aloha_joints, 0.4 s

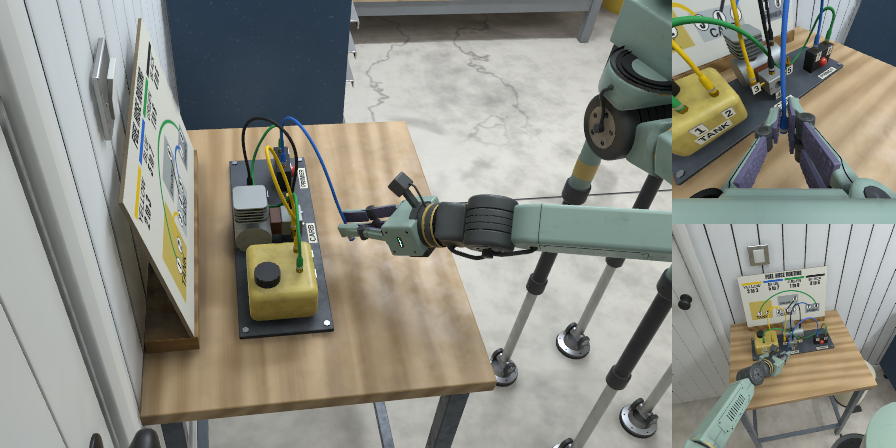R joints -81 107 97 129 44 20 42, 692 -66 70, 44 -73 -52, -86 -51 -1, 9. Torso joints 590. Base. Camera 1091 602 845, -34 -62 -70, -90 44 5
[-1.416, 1.866, 1.687, 2.245, 0.775, 0.353, 0.735, 0.07, 0.590, 0.000, 0.000, 0.000]

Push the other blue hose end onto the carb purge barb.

[-1.195, 1.959, 1.889, 2.385, 0.703, -0.407, 0.696, 0.00, 0.589, 0.000, 0.000, 0.000]
